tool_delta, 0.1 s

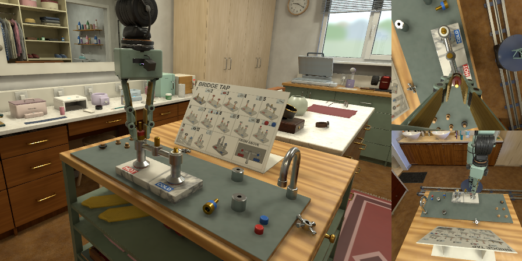R -162 244 749, 0 100 0, -88 0 -47, 25. Camera 1257, 1 30 95, 100 -4 0

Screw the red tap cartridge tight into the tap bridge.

R500500500500500515514
